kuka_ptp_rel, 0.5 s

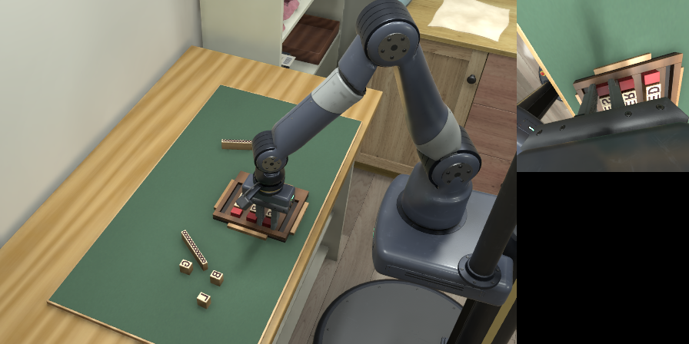R joints -25 36 102 0 42 -62, 417 164 45, 0 0 -100, 100 -6 0, 23. Torso joints 529. Base. Camera 151 1019 1079, 23 -68 -70, -94 -33 1

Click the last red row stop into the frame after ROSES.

PTP_REL {A1 0.13, A2 0.54, A3 0.07, A4 0.00, A5 -0.61, A6 -0.12}
GRIP(9.7)
